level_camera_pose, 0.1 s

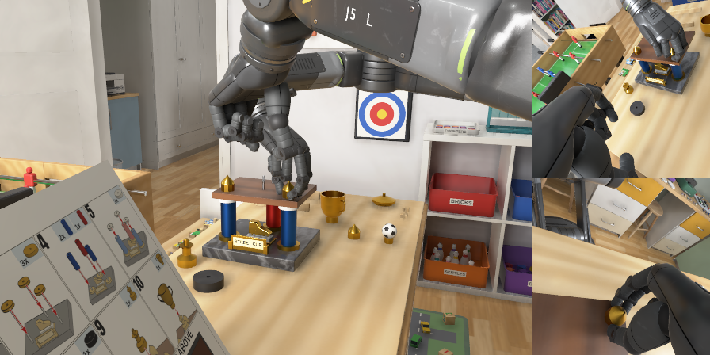R 40 242 847, 0 100 1, 67 1 -74, 19, tips 14 29 124, 24 63 125, 6 62 125, -10 40 65, -21 40 58. L 1 125 579, 12 99 8, 53 0 -85, 28, tips 16 -17 107, 16 -76 108, 6 -44 74, -10 -40 66, -21 -39 60. Base. Camera 1125, 0 25 97, 100 0 0
R510560462500600501567501426019t500500500i500500500m500500500r500500500l500500500 L500531395512599508553500415028t500500500i500500500m500500500r500500500l500500500 B500500500

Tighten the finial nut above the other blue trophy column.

R510561462500600501522501403002t505525491i498490497m500490496r500500497l501500497 L500531395512599508553500415027
